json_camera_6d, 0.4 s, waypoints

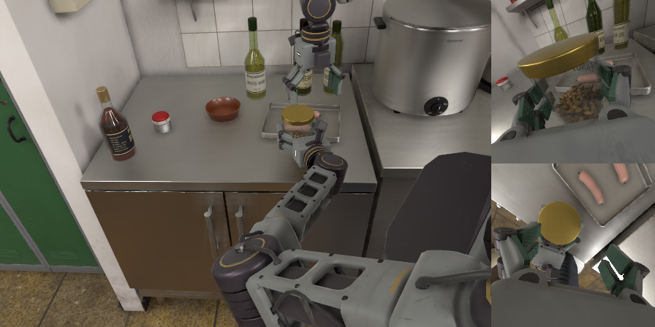R 172 -175 979, 7 77 64, 95 -25 19, 106. L 142 -91 1063, -20 -50 84, 98 -17 13, 83. Camera 703, -7 -77 -64
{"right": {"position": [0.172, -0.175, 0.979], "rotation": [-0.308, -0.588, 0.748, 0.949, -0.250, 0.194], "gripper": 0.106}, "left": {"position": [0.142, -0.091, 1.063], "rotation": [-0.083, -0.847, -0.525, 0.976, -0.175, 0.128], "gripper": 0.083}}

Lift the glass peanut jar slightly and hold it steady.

{"right": {"position": [0.173, -0.160, 0.992], "rotation": [-0.310, -0.586, 0.748, 0.948, -0.253, 0.195], "gripper": 0.106}, "left": {"position": [0.170, -0.091, 1.058], "rotation": [-0.082, -0.846, -0.527, 0.977, -0.172, 0.124], "gripper": 0.060}}
